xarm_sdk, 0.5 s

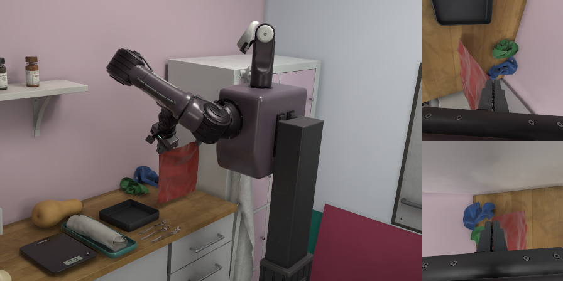R 493 -217 1145, 54 -23 -81, -84 -3 -55, 2. L 491 15 1154, 53 -31 -79, 84 7 54, 2. Base. Camera -764 1255 1708, 60 -75 -27, -77 -64 6
right.set_servo_cartesian([492.6, -216.8, 1144.7, -146.1, -12.2, -95.8])
right.set_gripper_position(13)
left.set_servo_cartesian([490.6, 15.4, 1153.9, 145.6, 17.4, 83.0])
left.set_gripper_position(12)
base.move(0.0, 0.0, 0.0)

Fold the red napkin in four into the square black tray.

right.set_servo_cartesian([493.2, -220.7, 1147.5, -147.0, -14.4, -94.4])
right.set_gripper_position(22)
left.set_servo_cartesian([490.5, 15.5, 1148.4, 145.4, 18.9, 82.5])
left.set_gripper_position(21)
base.move(0.1, -0.2, 0.0)
